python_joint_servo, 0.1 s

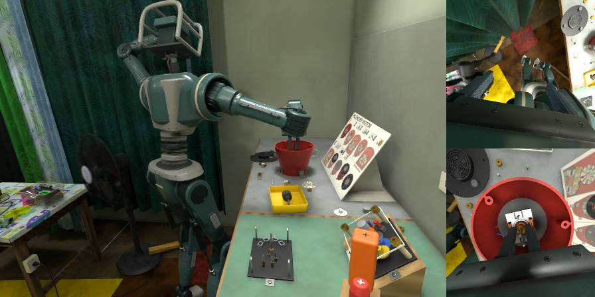R joints 42 66 -49 109 -108 80 2, 443 -320 133, 17 12 -98, 56 -83 0, 22. L joints 6 131 41 114 -31 104 -133, 247 252 523, 0 0 -100, 0 -100 0, 110. Torso joints 470. Base. Camera -627 -983 541, 64 70 -30, 72 -69 -8
right.servo_j([0.737, 1.153, -0.850, 1.907, -1.886, 1.396, 0.033])
right.gripper.move(0.022)
left.servo_j([0.104, 2.292, 0.717, 1.995, -0.536, 1.821, -2.327])
left.gripper.move(0.110)
torso.move(0.470)
base.move(0.000, 0.000, 0.000)

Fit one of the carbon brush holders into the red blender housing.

right.servo_j([0.775, 1.159, -0.833, 1.931, -1.859, 1.448, 0.044])
left.servo_j([0.105, 2.291, 0.716, 1.996, -0.537, 1.821, -2.327])
